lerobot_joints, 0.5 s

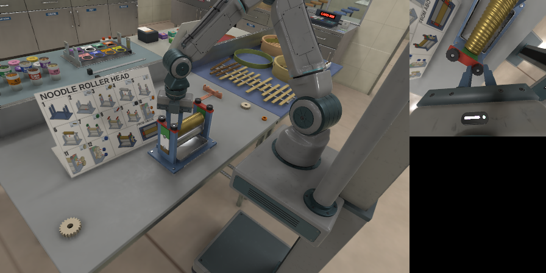R joints 15 37 56 120 -43 46 -61, 429 210 192, 0 0 -100, -78 -63 0, 26. Torso joints 595. Base. Camera -50 713 717, 44 -64 -63, -76 -64 12
{"j1.pos": 14.8, "j2.pos": 36.8, "j3.pos": 55.9, "j4.pos": 120.1, "j5.pos": -43.5, "j6.pos": 46.3, "j7.pos": -60.5, "grip.pos": 23, "t1.pos": 595.4, "forward.pos": 0.0, "left.pos": 0.0, "turn_left.pos": 0.0}

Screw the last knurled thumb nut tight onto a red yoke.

{"j1.pos": 11.7, "j2.pos": 34.5, "j3.pos": 51.8, "j4.pos": 119.9, "j5.pos": -39.4, "j6.pos": 44.6, "j7.pos": -46.6, "grip.pos": 14, "t1.pos": 595.4, "forward.pos": -0.1, "left.pos": 0.0, "turn_left.pos": 0.0}
